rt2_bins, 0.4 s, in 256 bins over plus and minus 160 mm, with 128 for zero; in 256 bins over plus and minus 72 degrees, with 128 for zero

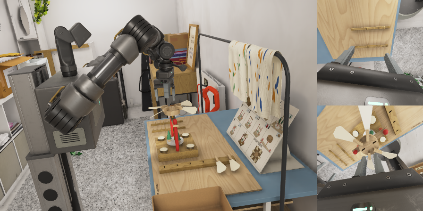R 454 68 1045, -4 4 -100, -35 -94 -3, 22. L 467 367 931, 0 0 -100, -96 28 0, 88. Base. Camera 349 -1137 1407, 5 95 -32, 99 -8 -11

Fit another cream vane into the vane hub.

0 174 79 101 129 122 194 195 128 128 128 128 128 128 52 128 128 128
